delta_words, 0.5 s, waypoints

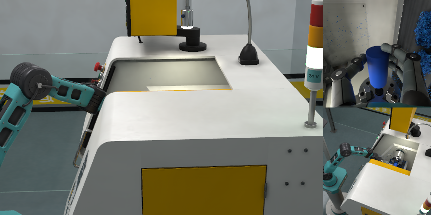R 38 723 1683, 91 41 7, -41 91 -7, 34, tips 0 -24 121, 19 13 121, 0 25 123, -19 25 123. Camera 1871, 0 35 94, 100 1 0

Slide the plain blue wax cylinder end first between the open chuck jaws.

R left 4 up 1 away 9 tipaway 0 close 15t500518495i500500500m500485496r500487497
